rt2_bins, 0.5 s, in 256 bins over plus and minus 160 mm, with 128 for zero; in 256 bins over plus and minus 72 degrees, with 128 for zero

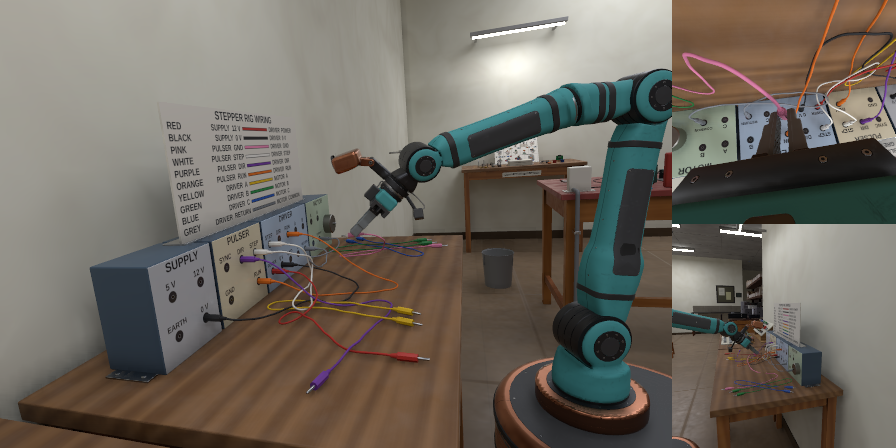R 536 347 111, 63 37 -69, -51 86 0, 11. Camera 3 1161 310, 58 -80 -18, -81 -57 -9

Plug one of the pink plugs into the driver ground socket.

0 187 161 98 129 127 111 243
